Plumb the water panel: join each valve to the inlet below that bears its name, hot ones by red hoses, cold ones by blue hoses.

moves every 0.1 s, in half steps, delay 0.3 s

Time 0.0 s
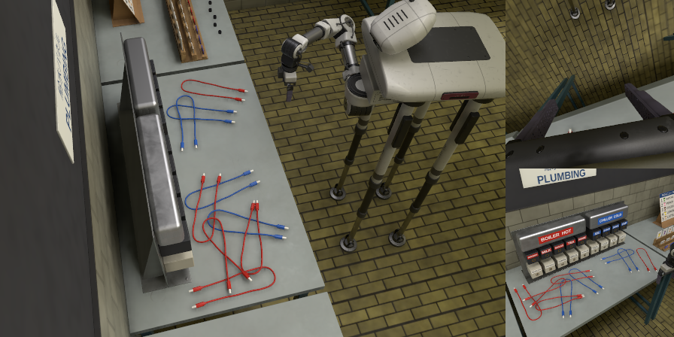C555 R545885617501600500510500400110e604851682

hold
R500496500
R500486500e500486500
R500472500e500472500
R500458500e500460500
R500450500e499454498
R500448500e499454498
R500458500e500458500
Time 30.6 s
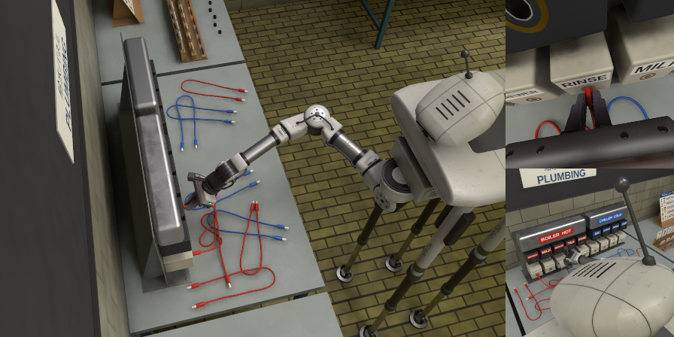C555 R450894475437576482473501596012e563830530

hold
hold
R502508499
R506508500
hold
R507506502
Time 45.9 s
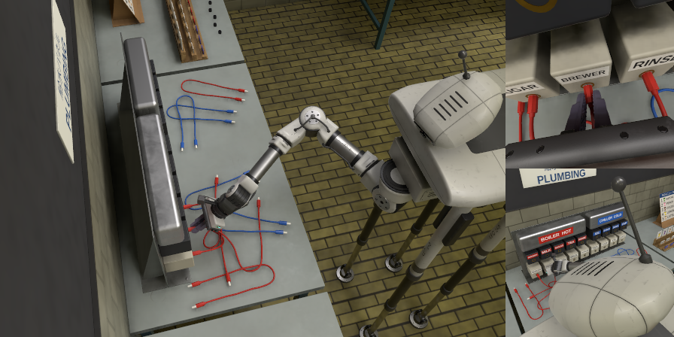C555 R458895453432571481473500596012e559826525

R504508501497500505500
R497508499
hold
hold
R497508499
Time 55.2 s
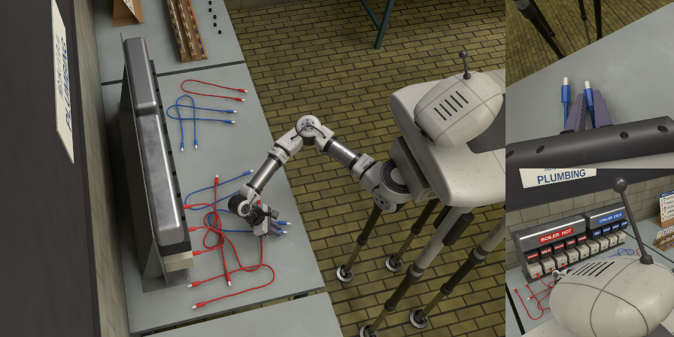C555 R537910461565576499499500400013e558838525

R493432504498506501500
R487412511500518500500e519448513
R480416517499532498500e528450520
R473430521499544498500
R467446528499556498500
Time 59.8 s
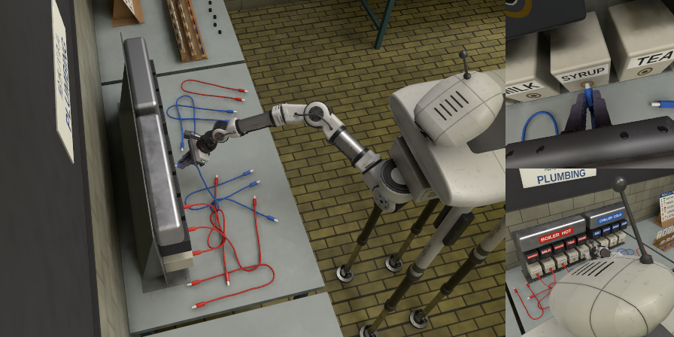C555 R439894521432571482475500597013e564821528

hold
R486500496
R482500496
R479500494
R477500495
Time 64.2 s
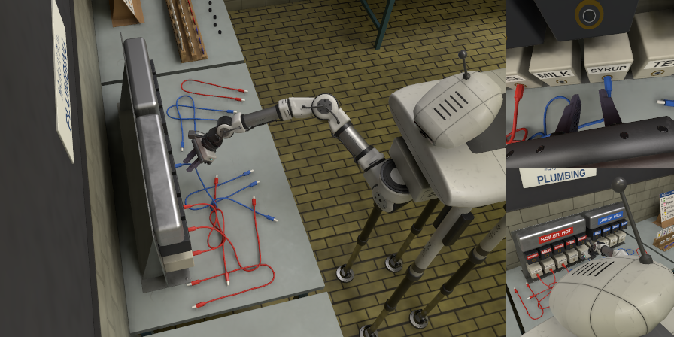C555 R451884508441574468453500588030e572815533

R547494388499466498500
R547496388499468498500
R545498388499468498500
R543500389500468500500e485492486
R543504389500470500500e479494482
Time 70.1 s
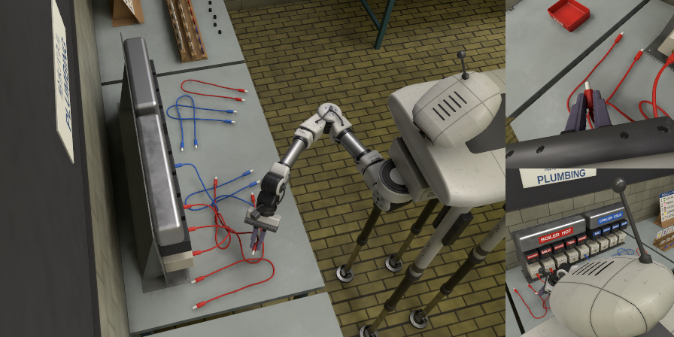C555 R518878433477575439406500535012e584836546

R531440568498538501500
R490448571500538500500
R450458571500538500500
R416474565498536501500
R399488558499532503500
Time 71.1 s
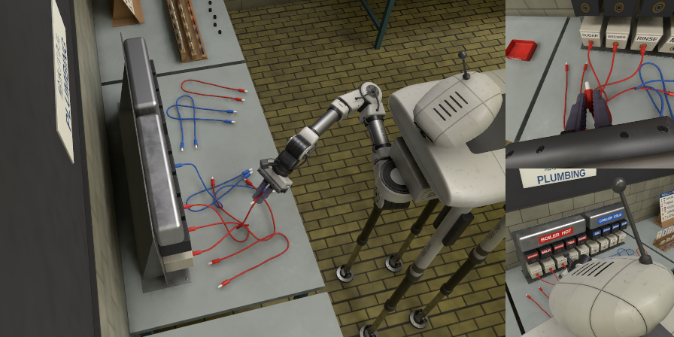C555 R508858465446574460442501581012e604821550

R386514531501524502500
R392514525501524502500
R401512518501522502500
R415510509501520504500
R429508502501516504500
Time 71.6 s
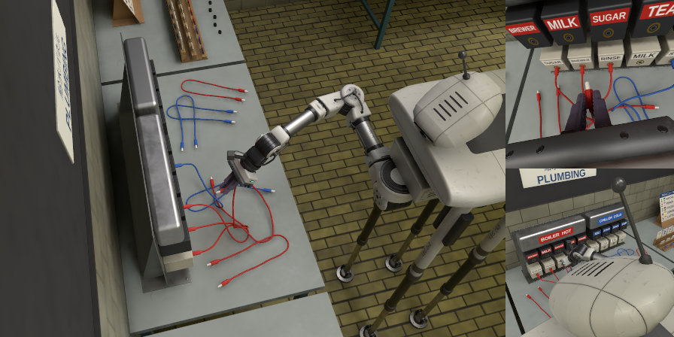C555 R476861474437573473462501593012e586820544

R446508497501510502500
R462506494
R480504496
R493500498
hold
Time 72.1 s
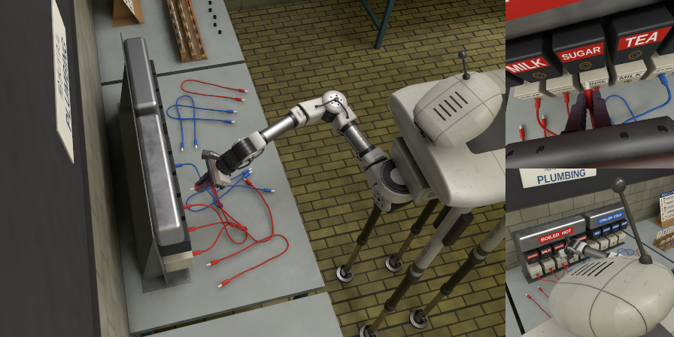C555 R460863475434572481473501596012e574820536

hold
R500500500502500499500
hold
hold
R498500501
R489500497499502503500
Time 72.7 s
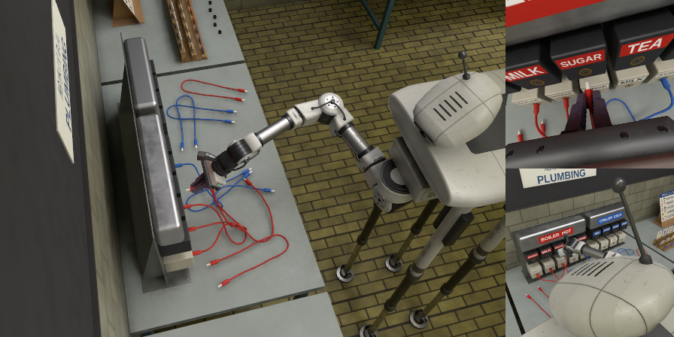C555 R459863475434573481473500596012e573820536

R481500494499504504500
R479500492499502504500
R481500494
R486502496
R487502500
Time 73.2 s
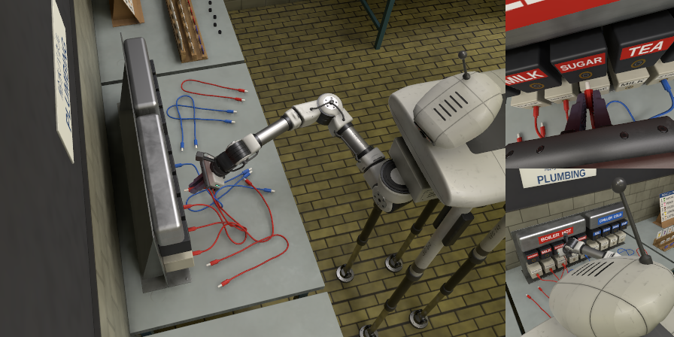C555 R456863474432571482475500597012e571821534

R487502498
R482500496
hold
R489502497
hold
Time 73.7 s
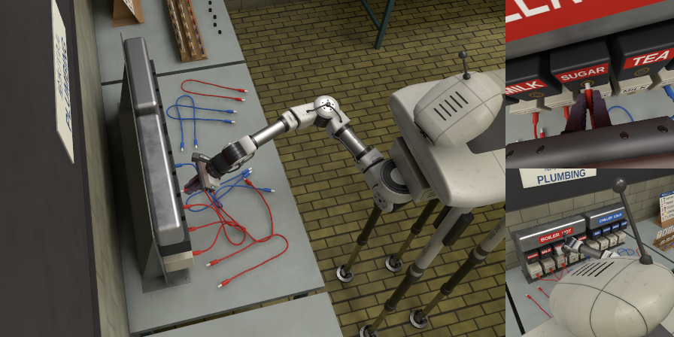C555 R453863473432571482475500597012e569822533

hold
hold
R489502497
R484502497
R480502496
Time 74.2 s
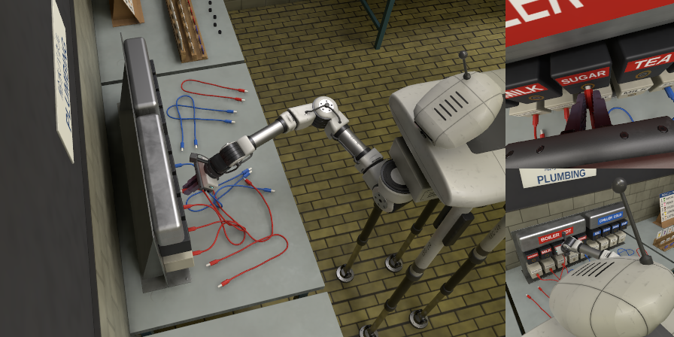C555 R452863473432571482475500597012e568822532

R477502495
R472502492
R468502492
R466502492
R461504492
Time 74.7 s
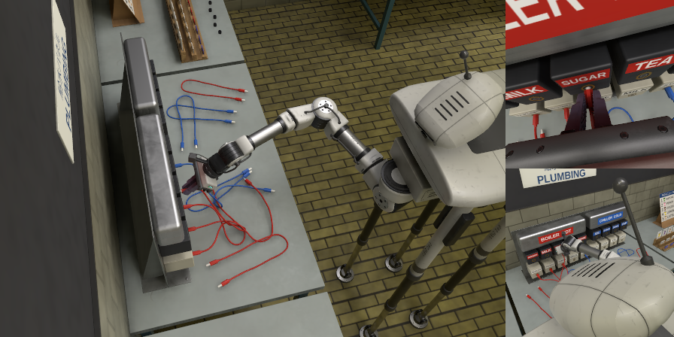C555 R451863473433572482475501597012e567822531

R461504492
R459504490
R454504490
R494508500500500500500
R493510498500500500500
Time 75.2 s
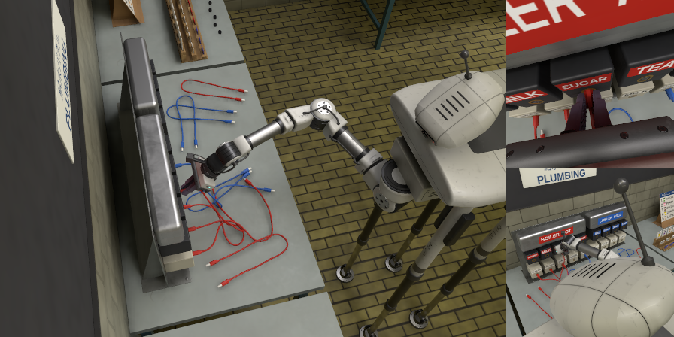C555 R450863472434573482474500597012e565822530

hold
hold
hold
hold
R495508497
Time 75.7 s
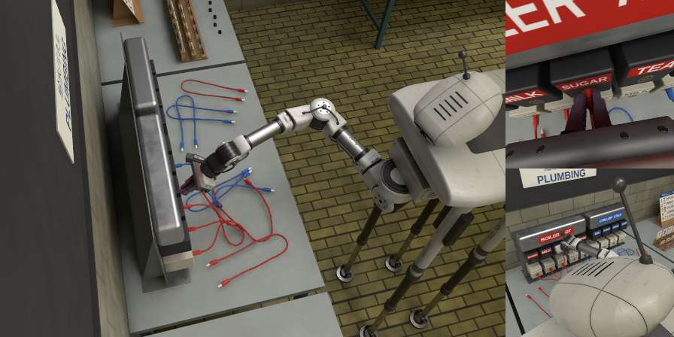C555 R450863472435573482474501597012e565822530

R500508500
hold
hold
R500500500500500500500
hold
hold
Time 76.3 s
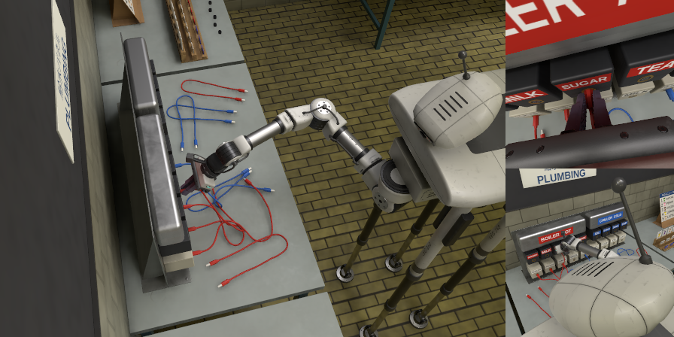C555 R450863472434573482474501597012e566822531

hold
R500500500500500500518
hold
hold
hold
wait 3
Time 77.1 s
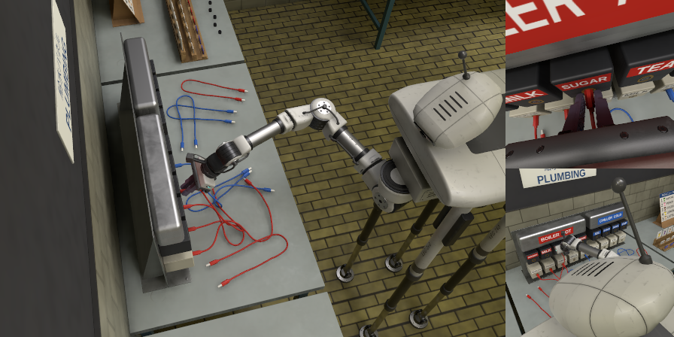C555 R450863472434573482474501597030e566822531

R514496504501500497500
R530492509
R542480512502500499500
R546470510
R539466510
R532468508
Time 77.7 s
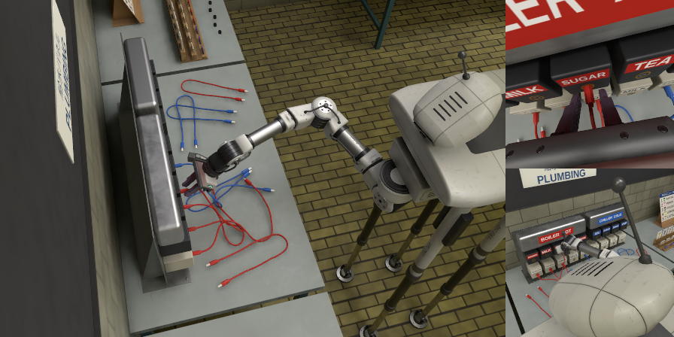C555 R455861474435574483474500597030e570820533

R523472507
R518478504
hold
R504496501
R500500500
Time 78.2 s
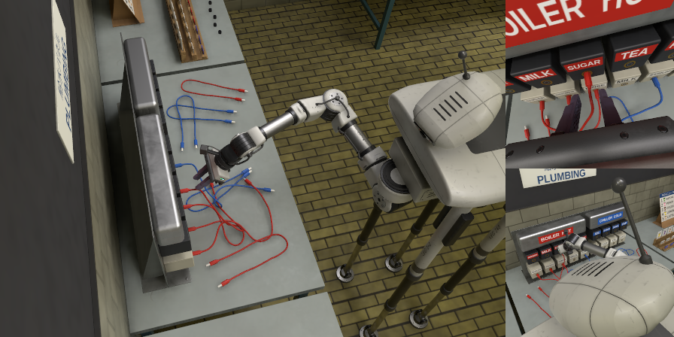C555 R463854476435574483474500597030e577815537

hold
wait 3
B500497500
B500493500
B500489500
B500485500
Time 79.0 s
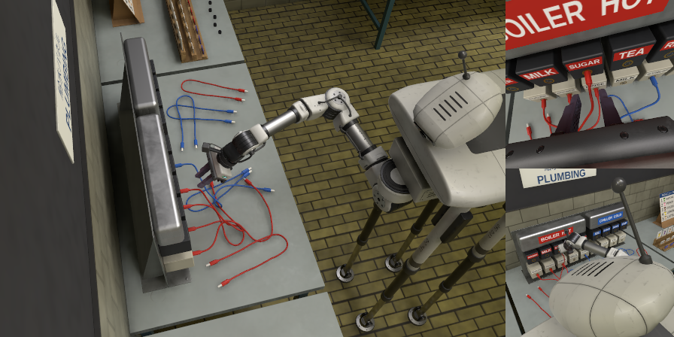C555 R464853476435574483474500597030e577815537

B501481500
B501478500
B500475500
B500471500
B500468500
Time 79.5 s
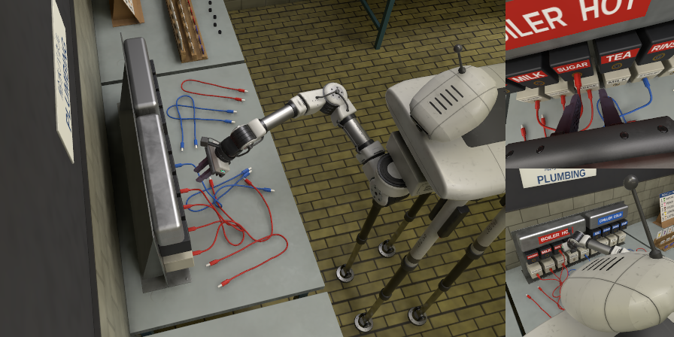C555 R461853484435574483474500597030e575815545

B501465500
B501462500
B500460501
B500458501
B500457500
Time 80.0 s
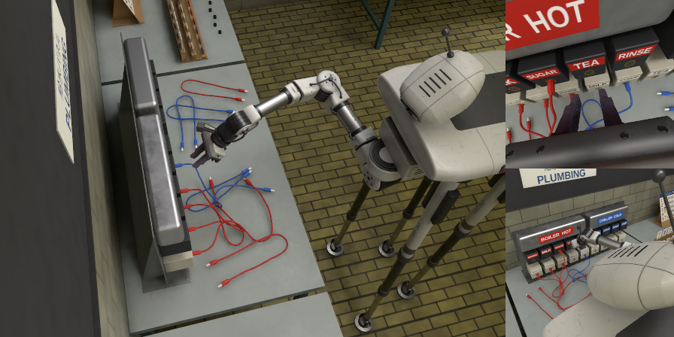C555 R456853500435574483474500597030e570815561

B501455500
B501454500
B501453500
B500453500
B500454500
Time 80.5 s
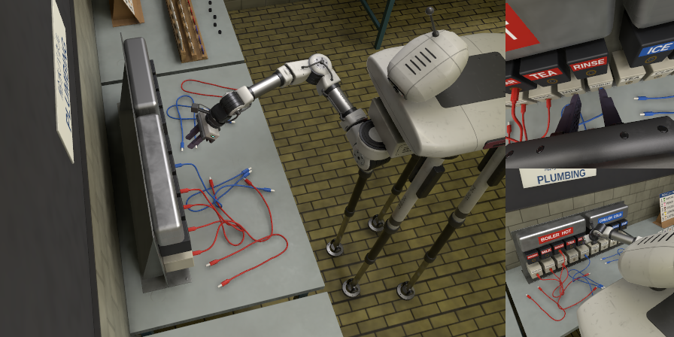C555 R450853522435574482474500597030e564815583

B500454500
B501455500
B501455500
B501457500
R500500500 B500459500
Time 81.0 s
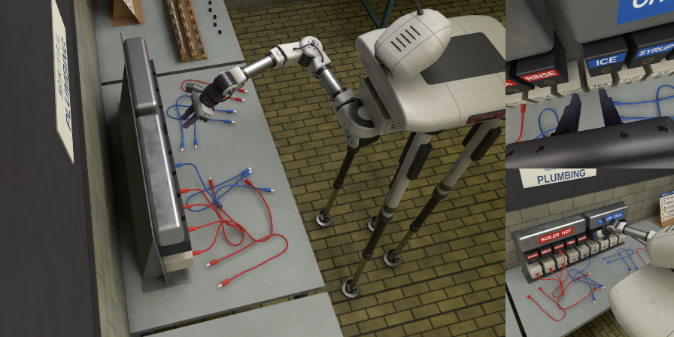C555 R444853545435574482474500597030e557815606

B500461500
B500463500
B501466500
B501469500
B500473500
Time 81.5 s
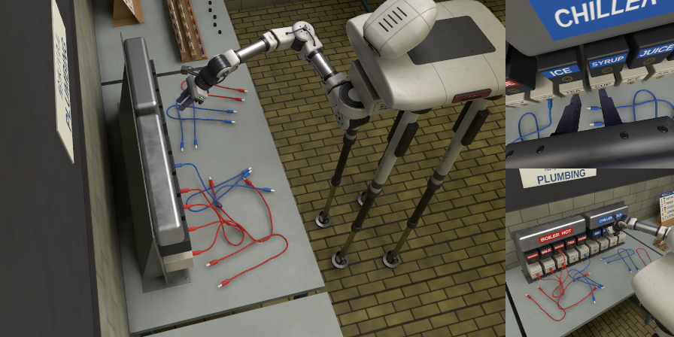C555 R438853565435574482474500597030e551815626

B500476501
B500479500
B500483500
B500487500
B500491500
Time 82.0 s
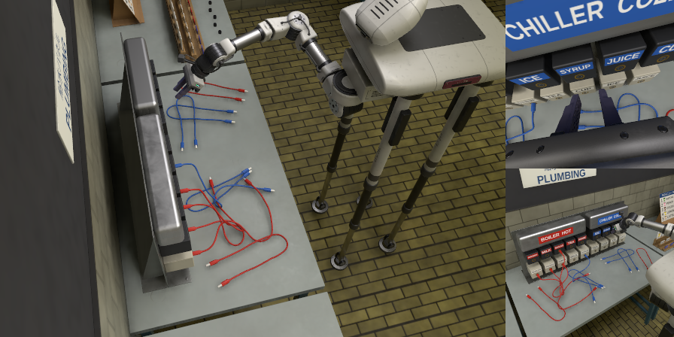C555 R434853579435574482474500597030e547815639

B500495500
hold
hold
R501506496500484500500
R501516491500470500500
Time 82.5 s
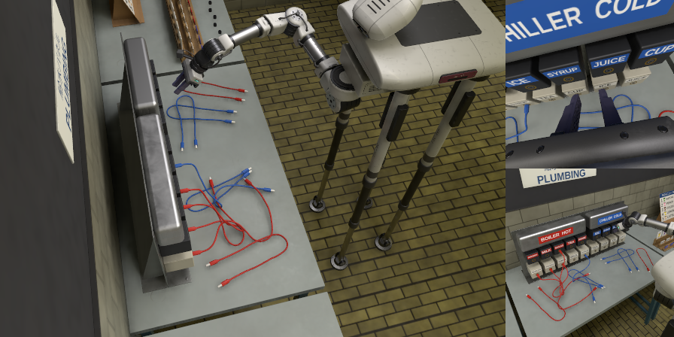C555 R433853583435574482474500597030e546815643

R502530487501462497500
R503540478501460497500
R503552472501460497500
R506564466501462497500
R505572465501462497500
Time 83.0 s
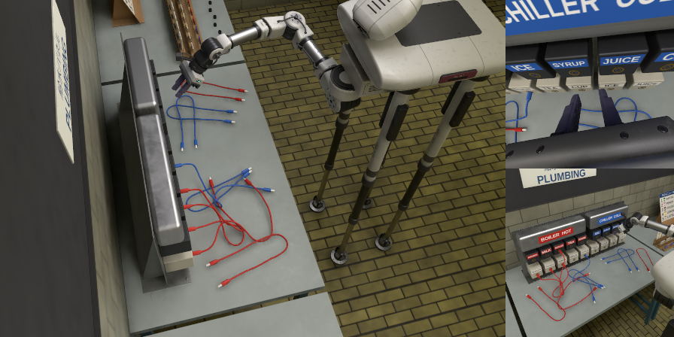C555 R433858580442575468451500587030e545824645

R506576462502462499500
R506580460502462499500
R506580460502462499500
R505578465501462497500
R506574468501462497500
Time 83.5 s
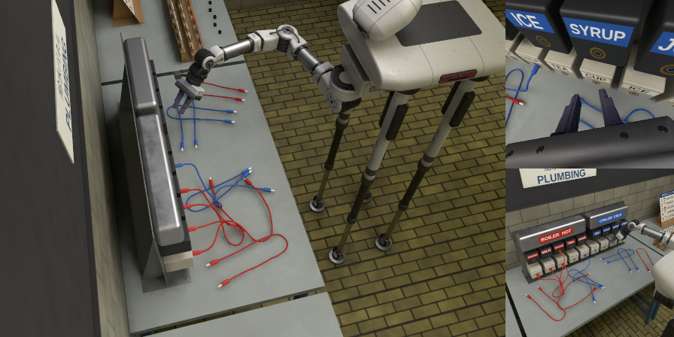C555 R435876570457576451424500566030e539840643

R506566475502460499500
R504558480502462499500
R504546486502470499500
R503536491502478499500
R501520497500488500500
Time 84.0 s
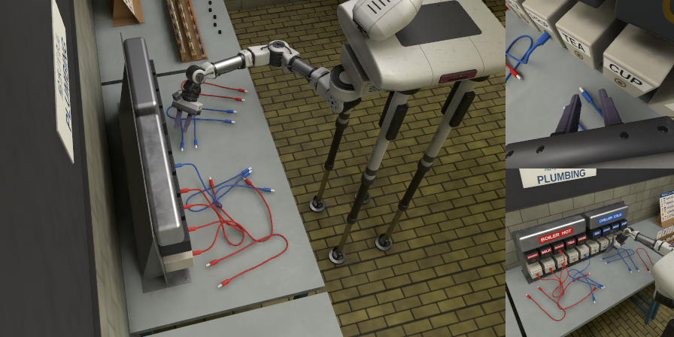C555 R436894563477576440407500536030e532854637

hold
R500500500500500500500
hold
R499502498
R499518492
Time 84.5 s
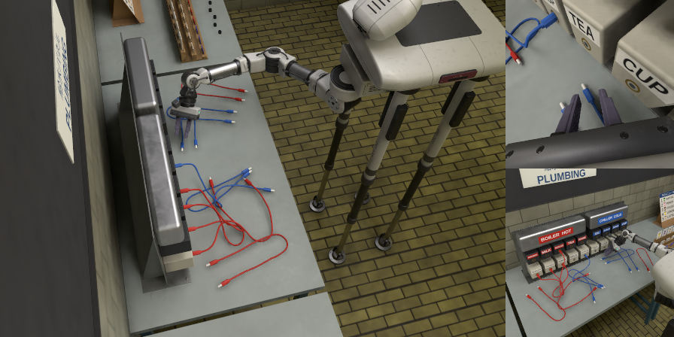C555 R436899562483576438403500526030e530857634

R501536483500498500500
R502546480
R501544485
R502536493
R499524498
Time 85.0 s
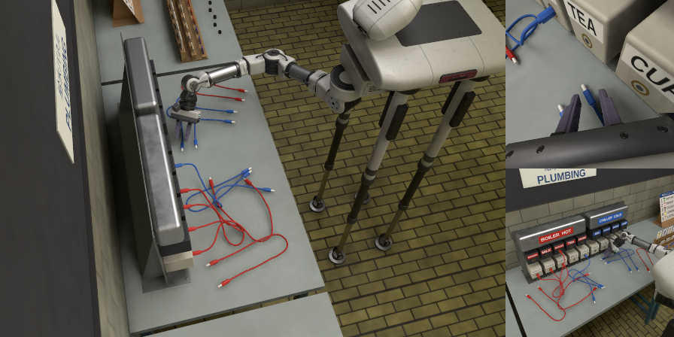C555 R437906558484577438403500525030e529860632

R500514500
hold
R500506500502500499500
hold
R500506500502500499470
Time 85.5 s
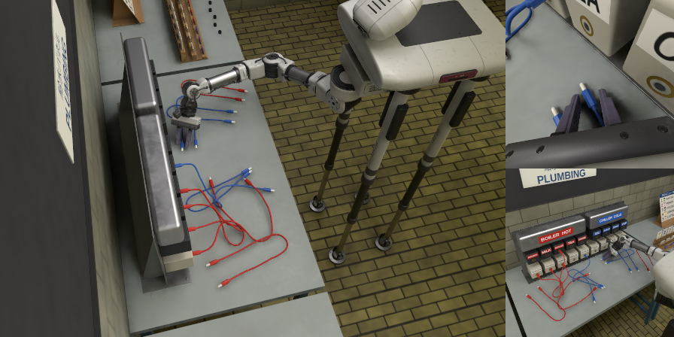C555 R437910558484576438403500525030e529862631

hold
hold
hold
hold
hold
R500500500
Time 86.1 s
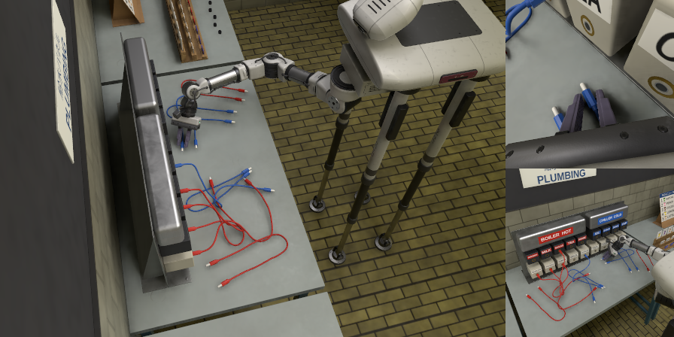C555 R437910558484577438403500525013e529862631

R501478502500504500500
R499454504498512501500
R501440508499522503500
R501444510499532503500
R502450514496538501500
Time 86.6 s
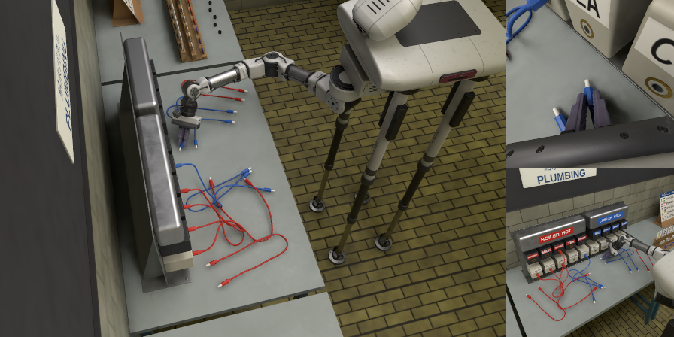C555 R437906558482577439404500529012e529860633

R503454516496538501500
R504458518496538501500
R504464518496538501500
R504470520497540503500
R502476520499540503500
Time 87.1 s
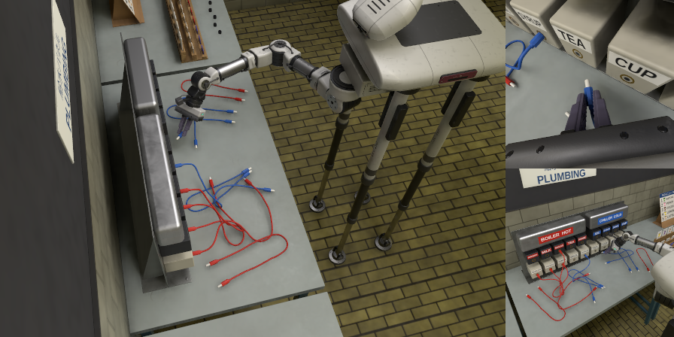C555 R437893562460575447420500560012e537850641

R502482520499538503500
R500490519496538501500
R497498516497540503500
R494506513499540503500
R489516510499538503500
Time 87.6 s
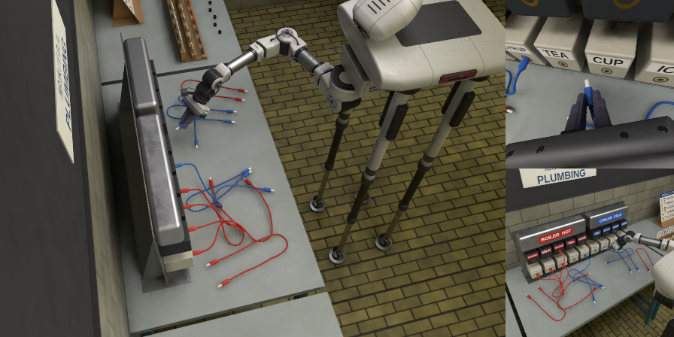C555 R438888567445573461442500582012e542840646

R485524507498536501500
R482526502498528501500
R483524499501516502500
R489518497
hold
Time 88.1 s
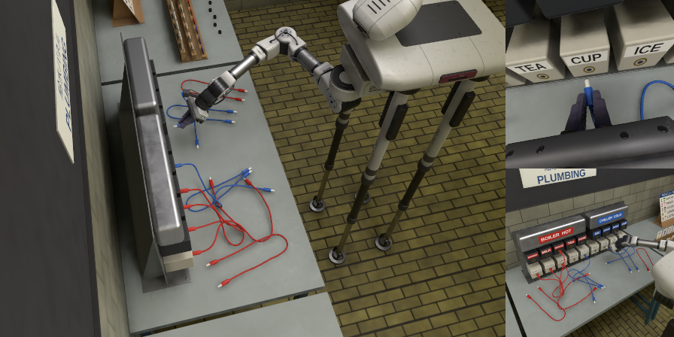C555 R435892569434572480471500596012e539841644

R500500500
hold
hold
hold
hold
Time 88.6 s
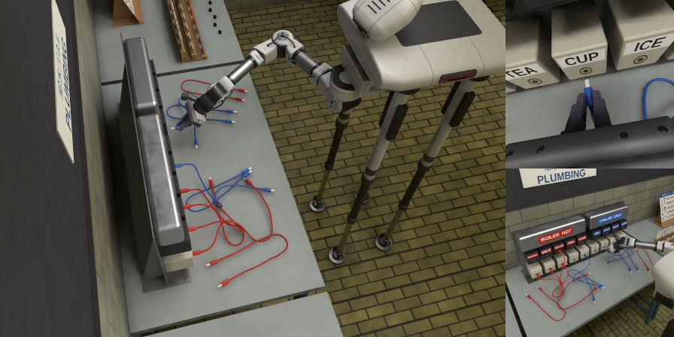C555 R433894569433572482473499596012e538843643

hold
hold
R491500499499502498500
R482498496
R479498494501502497500
R482500496
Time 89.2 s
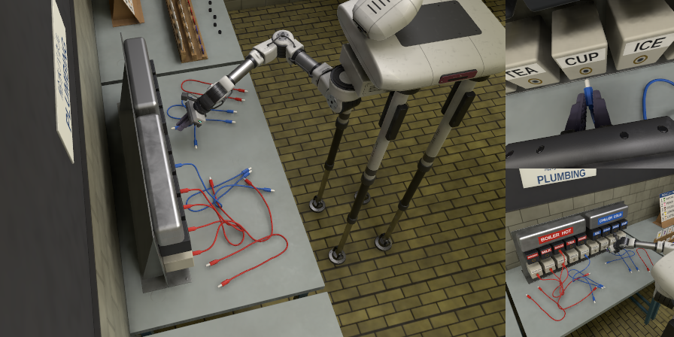C555 R433894569433572482473500596012e537842642

R486502496
R489504497
R486502496
R484500495
R486500496
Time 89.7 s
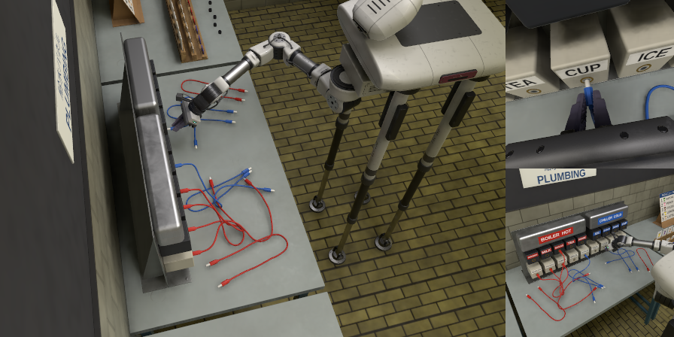C555 R429894568434573483474499597012e534842639

hold
hold
hold
R493502498
R489502497
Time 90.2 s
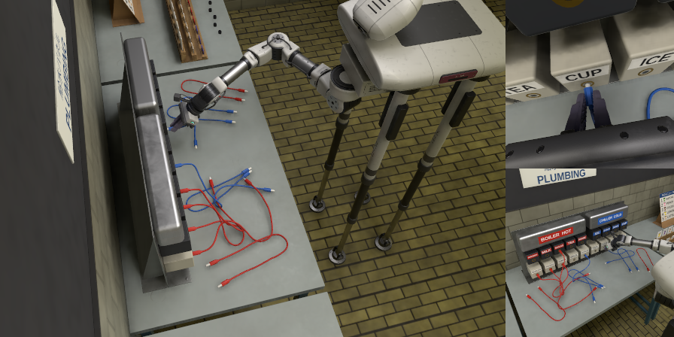C555 R427894567434573483474500597012e532842638

R484502495
R479502494
R475502494
R472502492
R468502494
R466502492
R461502492
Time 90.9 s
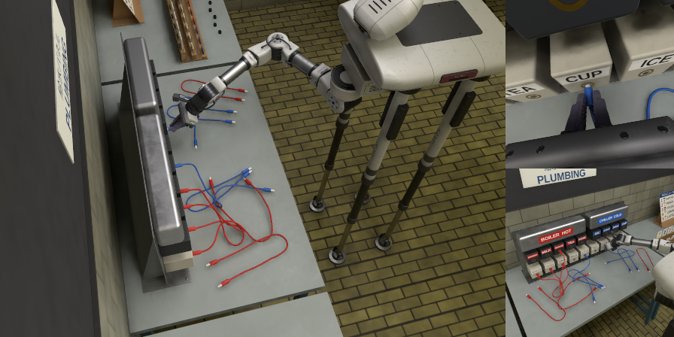C555 R427894567436575483474500597012e531842637

R461502490
R459502490
R496506499500500500500
hold
hold
